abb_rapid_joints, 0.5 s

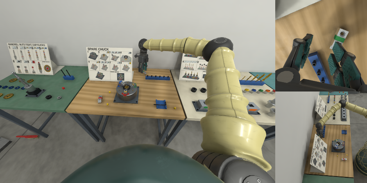R joints 109 39 64 79 -72 -80 1, 884 -274 938, 0 0 -100, 57 -82 -1, 47. Torso joints 574. Base. Head -15 45. Camera 129 -22 1425, 68 -18 -71, -26 -97 0
MoveAbsJ [109.2,38.7,63.7,79.3,-72.2,-79.6,0.8], vmax, fine, tool0;
g_MoveTo 47.4;
Set_torso [573.8];
Set_base [0.0,0.0,0.0];
Set_head [-15.0,45.0];

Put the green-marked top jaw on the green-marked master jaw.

MoveAbsJ [106.0,35.7,63.9,69.6,-71.8,-79.3,-4.2], vmax, fine, tool0;
Set_base [0.1,0.0,0.0];
Set_head [-14.9,44.9];
